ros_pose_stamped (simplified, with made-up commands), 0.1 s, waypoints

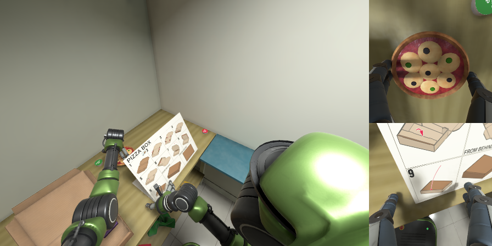R 398 -91 913, 64 -2 -76, 14 -98 15, 126, tips 0 -75 145, 12 74 147, -12 73 147. L 750 10 906, -2 -1 -100, 97 23 -2, 126, tips 0 80 142, 12 -80 143, -12 -80 143. Base. Head -33 41. Camera 105 -47 1634, 63 -40 -66, -54 -84 0
right_pose: {position: {x: 0.3980, y: -0.0910, z: 0.9129}, orientation: {x: 0.935, y: 0.092, z: 0.340, w: 0.045}}
right_gripper: {position: 0.1261}
right_thumb: {thumb_x: 0.0000, thumb_y: -0.0751, thumb_z: 0.1452}
right_index: {index_x: 0.0115, index_y: 0.0737, index_z: 0.1470}
right_middle: {middle_x: -0.0115, middle_y: 0.0733, middle_z: 0.1468}
left_pose: {position: {x: 0.7505, y: 0.0095, z: 0.9060}, orientation: {x: -0.620, y: -0.784, z: 0.010, w: 0.004}}
left_gripper: {position: 0.1261}
left_thumb: {thumb_x: 0.0000, thumb_y: 0.0800, thumb_z: 0.1420}
left_index: {index_x: 0.0115, index_y: -0.0799, index_z: 0.1427}
left_middle: {middle_x: -0.0115, middle_y: -0.0802, middle_z: 0.1427}
base: {forward: 0.0000, left: 0.0000, turn_left: 0.000}
head: {pan: -0.571, tilt: 0.723}

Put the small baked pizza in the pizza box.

right_pose: {position: {x: 0.3979, y: -0.0908, z: 0.9133}, orientation: {x: 0.934, y: 0.090, z: 0.344, w: 0.042}}
right_thumb: {thumb_x: 0.0000, thumb_y: -0.0744, thumb_z: 0.1459}
right_index: {index_x: 0.0115, index_y: 0.0736, index_z: 0.1470}
right_middle: {middle_x: -0.0115, middle_y: 0.0729, middle_z: 0.1468}
left_pose: {position: {x: 0.7397, y: 0.0273, z: 0.9424}, orientation: {x: -0.620, y: -0.785, z: 0.010, w: 0.004}}
left_thumb: {thumb_x: 0.0000, thumb_y: 0.0711, thumb_z: 0.1457}
left_index: {index_x: 0.0115, index_y: -0.0728, index_z: 0.1456}
left_middle: {middle_x: -0.0115, middle_y: -0.0729, middle_z: 0.1457}
base: {forward: 0.0003, left: -0.0001, turn_left: 0.000}
